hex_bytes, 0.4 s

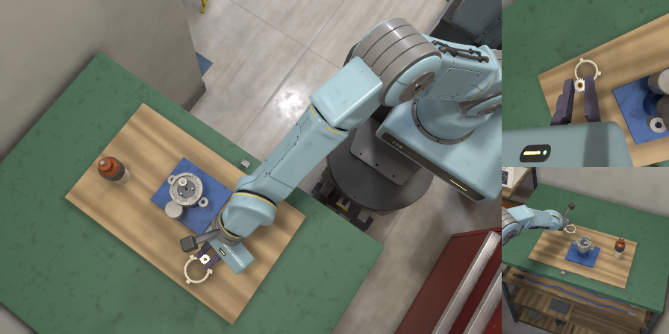R -97 857 22, -55 68 -48, -65 0 76, 16. Base. Camera 975, 0 97 24, 100 0 0

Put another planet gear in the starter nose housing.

86FBFF5BB8578037A8FE9800800800
